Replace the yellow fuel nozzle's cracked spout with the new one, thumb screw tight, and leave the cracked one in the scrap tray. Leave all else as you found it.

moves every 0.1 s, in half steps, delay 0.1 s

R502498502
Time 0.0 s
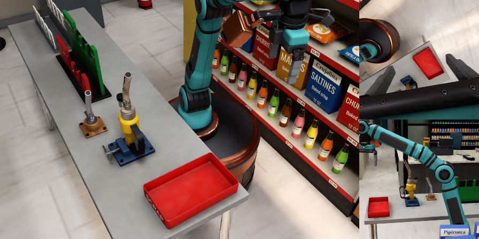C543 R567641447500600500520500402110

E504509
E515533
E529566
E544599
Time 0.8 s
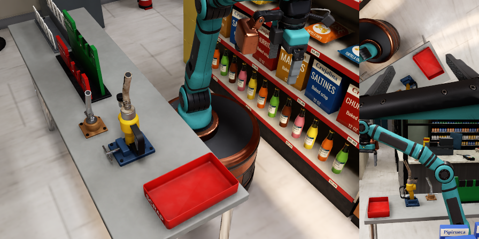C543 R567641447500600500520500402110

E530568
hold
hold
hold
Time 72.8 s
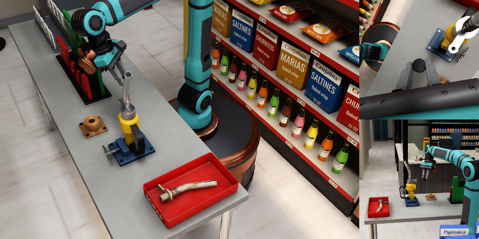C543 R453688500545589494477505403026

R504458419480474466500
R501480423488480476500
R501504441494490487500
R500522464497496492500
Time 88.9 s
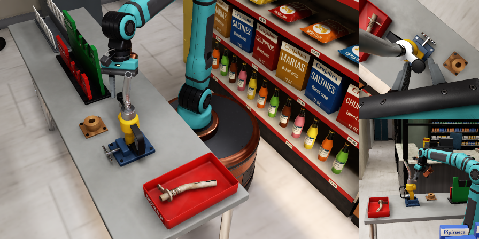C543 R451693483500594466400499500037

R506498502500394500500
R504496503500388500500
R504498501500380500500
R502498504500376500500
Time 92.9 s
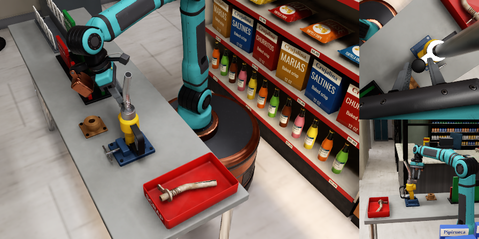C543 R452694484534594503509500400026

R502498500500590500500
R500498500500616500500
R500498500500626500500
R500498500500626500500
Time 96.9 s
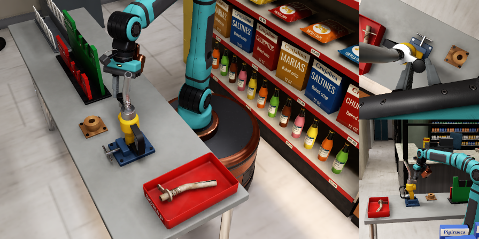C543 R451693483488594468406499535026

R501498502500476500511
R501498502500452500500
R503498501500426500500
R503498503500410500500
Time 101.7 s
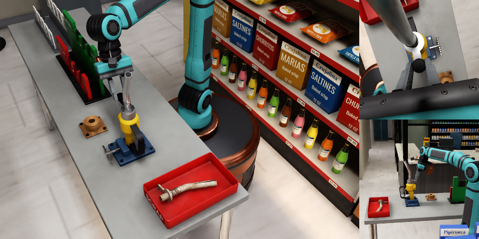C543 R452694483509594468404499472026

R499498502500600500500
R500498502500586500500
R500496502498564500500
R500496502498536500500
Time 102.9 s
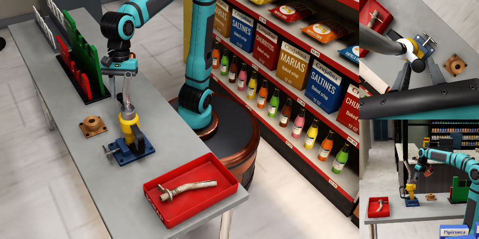C543 R452694484502594467400499493037

R504498502498392500500
R503498503500386500500
R504498502500380500500
R505498503500374500500
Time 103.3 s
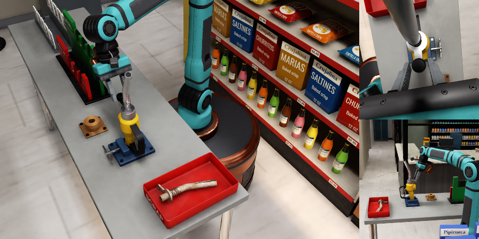C543 R452694484524594477431499427037

R504498504500372500500
R503496505500382500500
R501496504499404498500
R503498504500442498480
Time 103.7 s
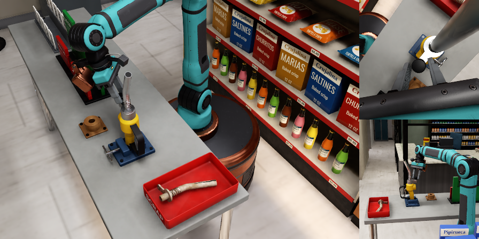C543 R452694484534594500501499400037

R502498504500496500500
R502498502500546500500
R502498500500590500500
R502498500500614500500
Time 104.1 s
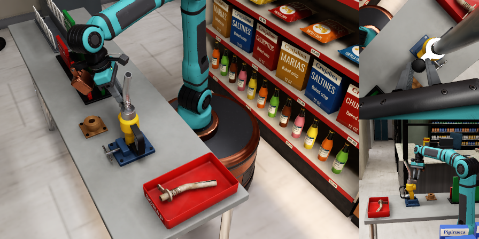C543 R452694484533594494483499401026

R502498500500626500500
R500498500500626500500
R500498500500622500500
R500498500500618500500
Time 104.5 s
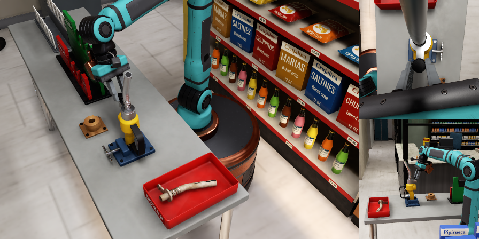C543 R452694484518594471417499445026

R500498500500612500500
R499498502500606500500
R500498502500592500500
R500498502500578500511
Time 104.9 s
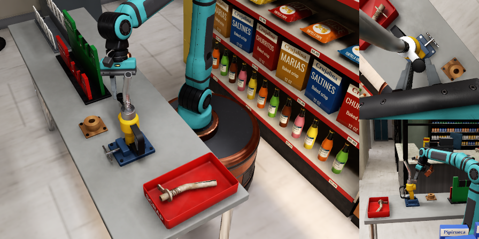C543 R452694484496594467401499511026

R500498502500540500500
R502498501500490500500
R502496501500444500500
R504496501500416498500
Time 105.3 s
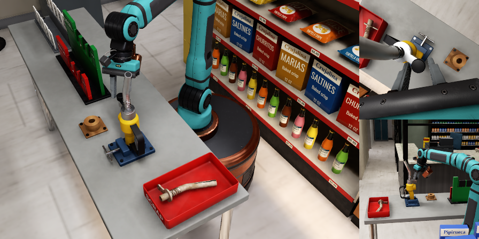C543 R451694484495594467401499514037

R504498501498402498500
R504498502498394500500
R504496503500388502500
R504498501500382500500
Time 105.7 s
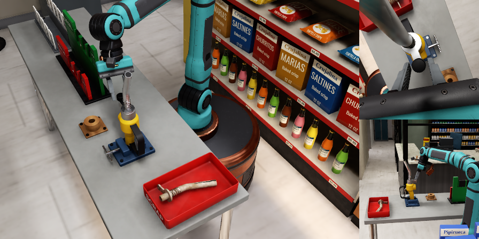C543 R452694484517594471414499449037

R503498502500376500500
R504498504500374500500
R504498505500376500500
R504498505499394498500
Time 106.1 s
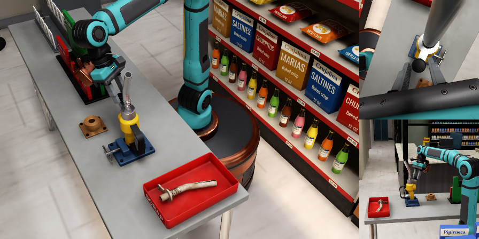C543 R452694484532594493479500402037

R503498503500422498479
R502496504500474500500
R502496502500526500500
R502496502500576500500
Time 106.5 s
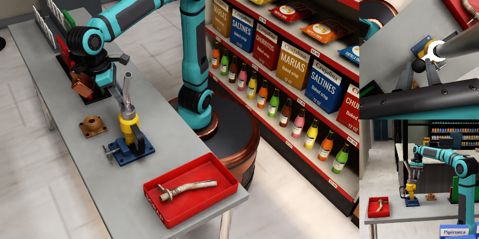C543 R452694484534594501504500400026

R500496500500606500500
R500496500500624500500
R500496500500628500500
R500496500500624500500
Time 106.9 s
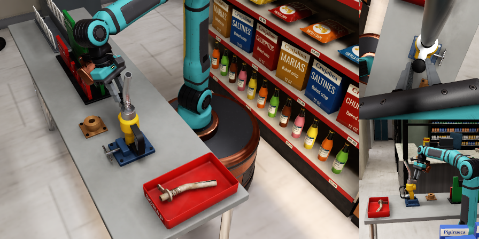C543 R452694484526594478435500424026

R498496501500620500500
R499496502500614500500
R499496502500608500500
R499496502500598500500
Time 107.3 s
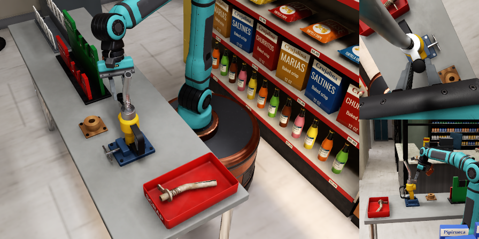C543 R452694483503594466401500489026

R500496502500584500500
R500496502500566500500
R500496502500538500500
hold
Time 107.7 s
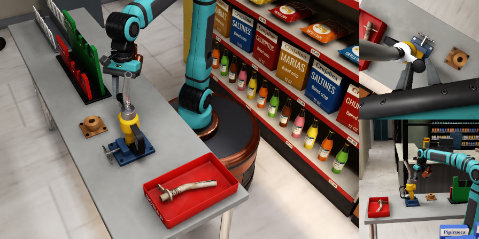C543 R451694483488594469406500534026

hold
hold
R501496502498476501511
R501496502498450501500
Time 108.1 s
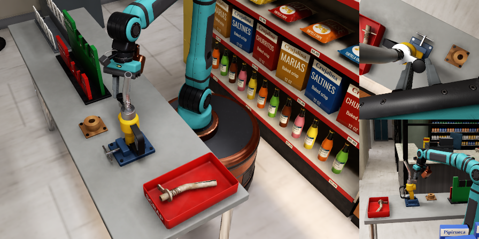C543 R452694483489594468405500531030

R503496501500424500500
R504498501500410500500
R504498502500400500500
R504498502500392500500
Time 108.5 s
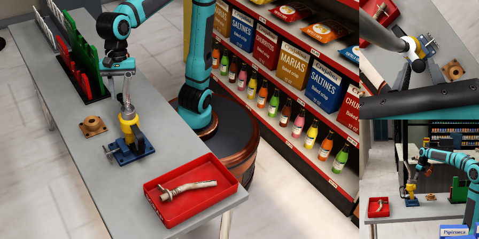C543 R452694483508594467403500476037

R503498503500384500500
R503500503500380500500
R505498503498376499500
R504496504499374499500
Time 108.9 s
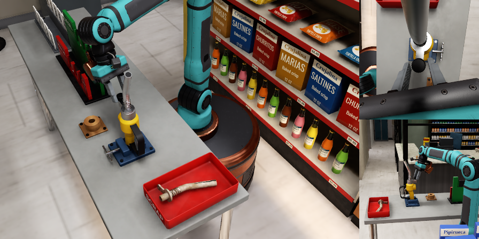C543 R452694484529594482448500415037

R503498505500382500500
R502498506500404500500
R503498504500440500479
R502496502500494500500
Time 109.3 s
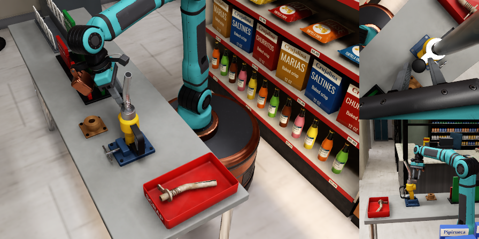C543 R452694484534594503510500400037

R502498502500546500500
R502498500500590500500
R502498500500614500500
R500498500500626500500
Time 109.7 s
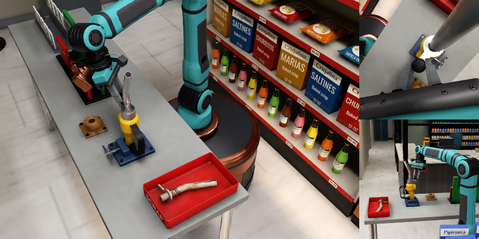C543 R452694484532594488464500407026

R500498500500626500500
R500498500500624500500
R500498500500618500500
R500498500500610500500
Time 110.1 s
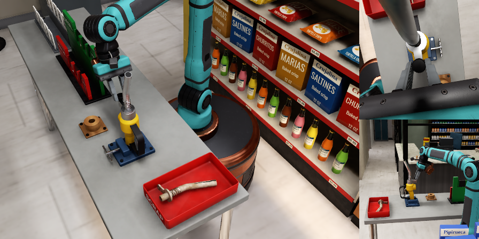C543 R452694484513594469408500462026

R499498502500604500500
R500498502500594500500
R500498502500580500500
R500498502500554500500
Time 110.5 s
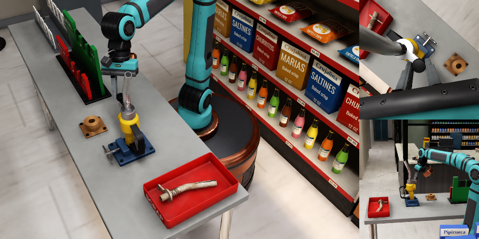C543 R452694484492594467403500523026

R500498502498526500500
hold
hold
R501498502500498500511
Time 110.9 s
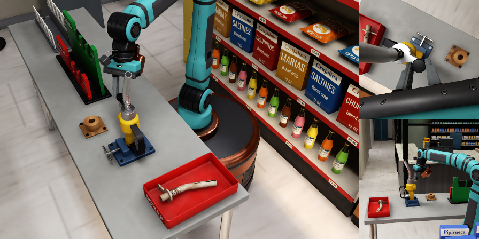C543 R452694484488594468406500534026

R501498502500478500500
R503496501500452500500
R503496501498426501500
R504496501498410500500
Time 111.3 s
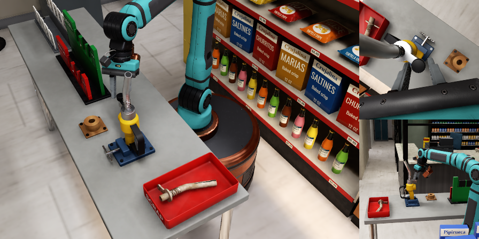C543 R452694484497594467400500508037

R504498502500400500500
R504498502500392500500
R504498501500384500500
R503498503500380500500
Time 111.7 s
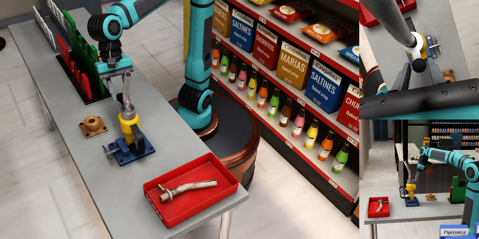C543 R452694484519594473418500442037

R503498502500376500500
R504496504500374500500
R503498505499382498500
R504496505499402498500
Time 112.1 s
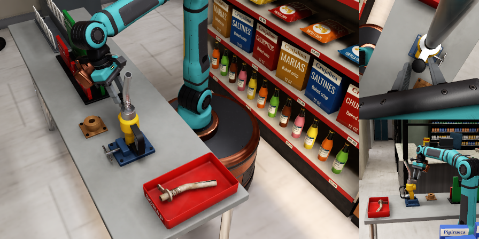C543 R452694484533594495486500401037

R503498504500440500479
R502496502500494500500
R502498502500548500500
R502498500500590500500
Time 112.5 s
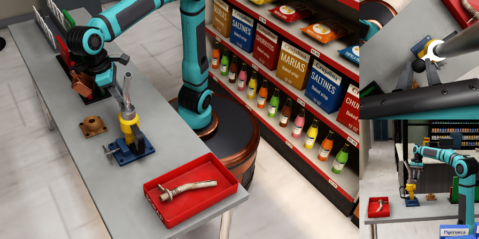C543 R452694484534594500499500400026

R500498500500614500500
R500498500500626500500
R500498500500628500500
R500498500500626500500
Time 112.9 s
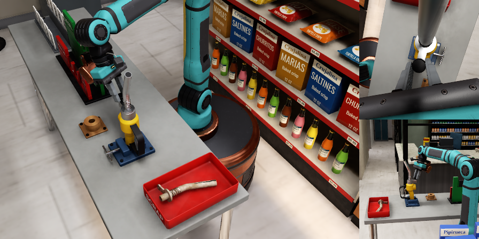C543 R452694484524594476430499428027

R499498501500622500500
R499498502500614500500
R499498502501610498500
R500496502500598500500
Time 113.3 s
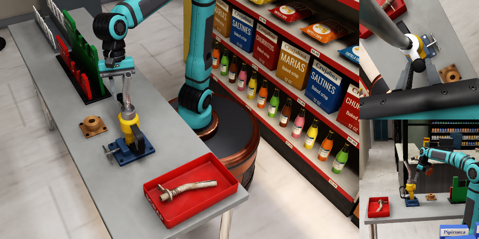C543 R452694484501594467400499494027

R500496502498584500500
R500496502498558500500
hold
hold
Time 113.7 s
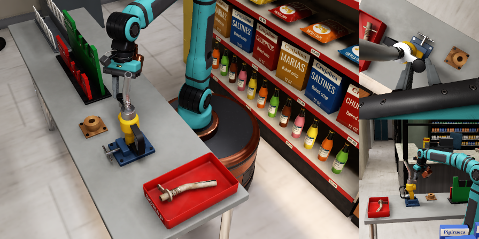C543 R452694484489594468406500533026

hold
R501496502500492500511
R501496502500476500500
R501498502500446500500
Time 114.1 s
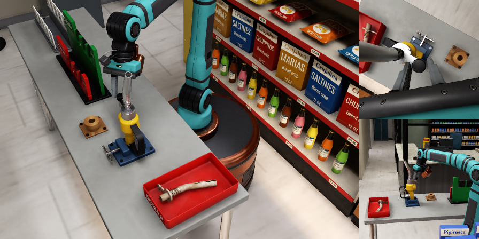C543 R451694484491594468404500527037

R504498501500420500500
R504498501498404500500
R504498502498402500500
R504496503498420500500
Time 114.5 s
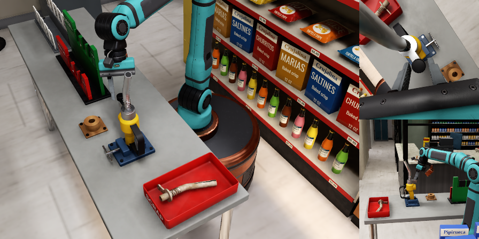C543 R452694484509594467404500471037

R504498501500446500480
R503498503500480500500
R503496504500508500500
R501496503500536500500
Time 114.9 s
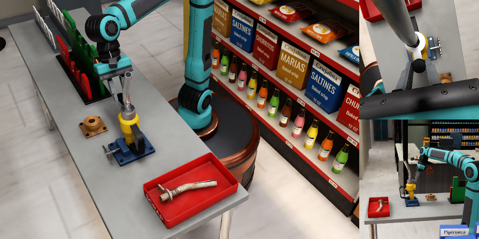C543 R452694484516594470412500452026

R501496503500560500500
R499498502500574500500
R499498502500580500500
R500498502500580500500
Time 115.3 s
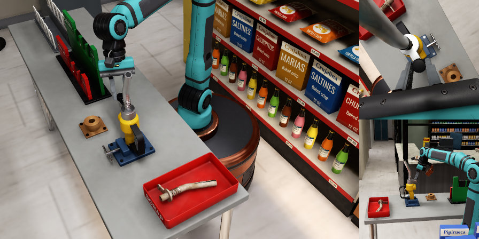C543 R452694483502594466400500492027

R500496502500576500500
R500496502500560500500
R500496502500540500500
R501498502500522500500
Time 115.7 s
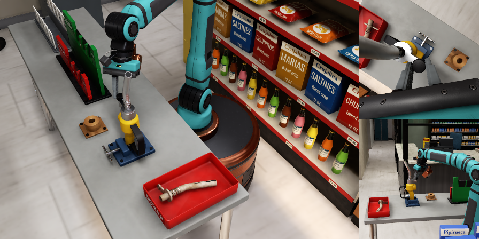C543 R452694484490594468405500530026

hold
hold
R501498502498504501500
hold
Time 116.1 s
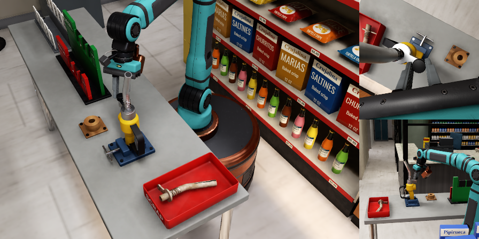C543 R451694483488594469406500534026

hold
R501498502500502500511
hold
hold
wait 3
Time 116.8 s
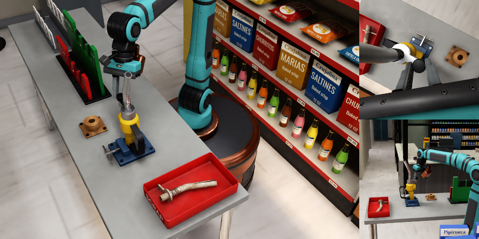C543 R451694483488594468406500534036

hold
R503496503
R502490506
R503480509
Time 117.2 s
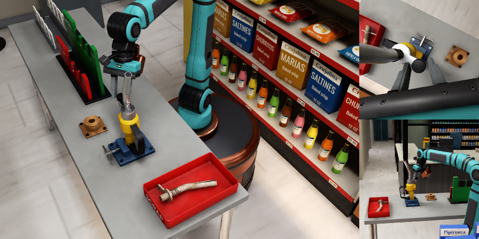C543 R451694484488594468406500535037

R506460515
R509434524
R507408536500500500508
R503388548
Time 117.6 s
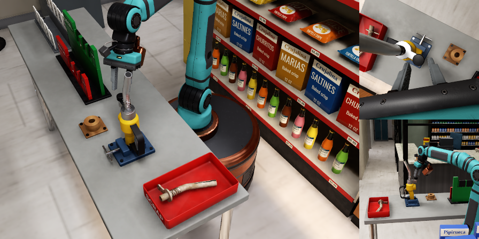C543 R452683488488594468406500535045

R499388554500500500533
R495402551
R494424541500500500540
R495448527500500500532
